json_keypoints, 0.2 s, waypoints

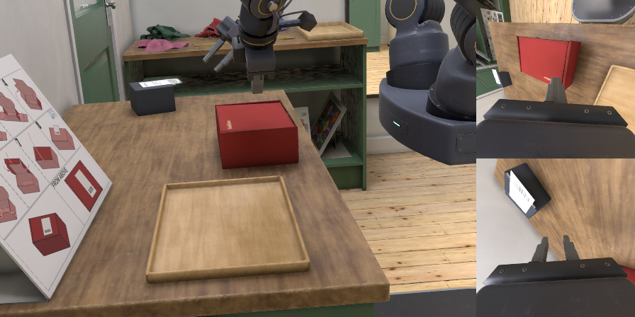R 555 -373 135, 73 19 -66, -68 36 -64, 30. L 470 138 170, 2 -58 -82, -3 82 -58, 0. Base. Camera 540 1277 407, -2 -95 -31, -100 4 -6
{"right": {"points": [467.4, -396.5, 214.6, 571.5, -382.4, 151.5, 537.6, -364.3, 119.5]}, "left": {"points": [467.6, 206.7, 268.4, 469.4, 145.8, 164.5, 469.9, 129.5, 176.0]}, "base": [0.0, 0.0, 0.000]}

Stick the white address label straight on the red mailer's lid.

{"right": {"points": [473.1, -425.6, 210.4, 580.7, -408.9, 154.1, 548.2, -396.6, 118.1]}, "left": {"points": [467.7, 206.9, 268.1, 469.6, 146.2, 164.0, 470.1, 129.5, 175.8]}, "base": [0.0, 0.1, 0.000]}
